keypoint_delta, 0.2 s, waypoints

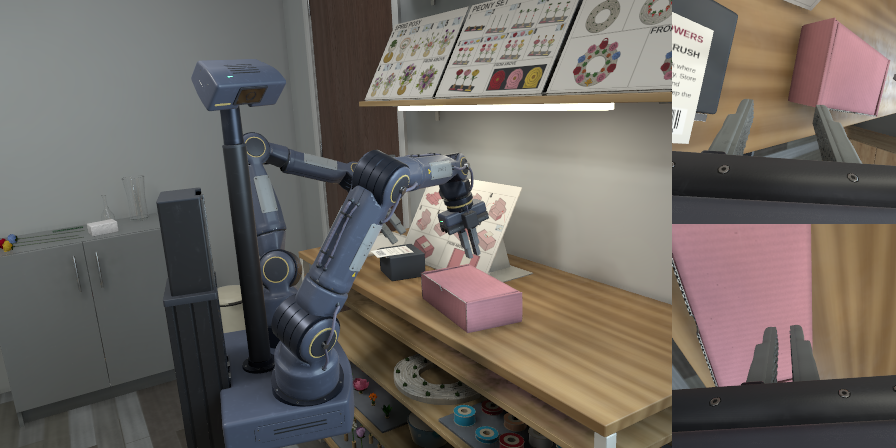R 308 426 1354, 23 97 7, 93 -24 27, 11. L 142 429 1577, 52 75 -42, 32 -62 -72, 54. Base. Camera 579, -2 24 97, 100 8 0

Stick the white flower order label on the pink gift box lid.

R532500490501499501482505496 L441533541525453502546444447 B500500500
